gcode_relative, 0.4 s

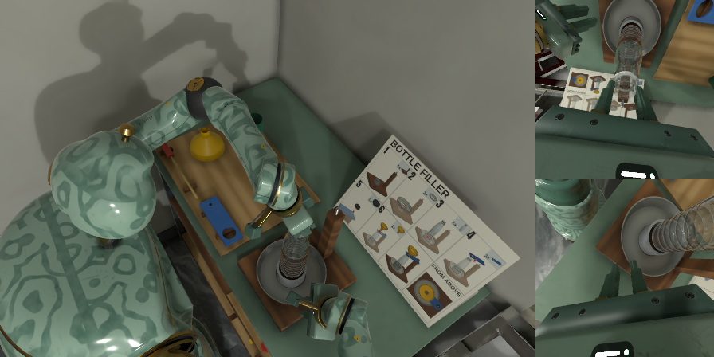R 394 -193 915, -2 46 -89, 59 72 36, 20. L 439 -79 1102, 36 -4 -93, 11 99 0, 35. Base. Camera 132 -391 1845, 34 49 -80, 84 -54 2

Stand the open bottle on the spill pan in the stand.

T2 G91 G1 X-0.3 Y-0.2 Z-10.5 A0.0 B0.0 C0.0 S31.3
